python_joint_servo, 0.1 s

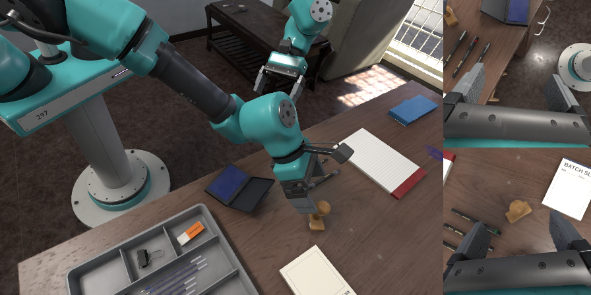R joints -16 70 73 -94 22 -97, 880 38 106, 66 6 -75, 17 -98 7, 94. L joints 8 48 82 32 54 55, 681 237 142, 8 -70 -71, -99 5 -16, 94. Camera 869 -302 551, -36 54 -76, 81 58 4
right.servo_j([-0.273, 1.228, 1.269, -1.640, 0.379, -1.691])
right.gripper.move(0.094)
left.servo_j([0.138, 0.833, 1.430, 0.552, 0.934, 0.960])
left.gripper.move(0.094)

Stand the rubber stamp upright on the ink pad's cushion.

right.servo_j([-0.272, 1.251, 1.234, -1.604, 0.376, -1.641])
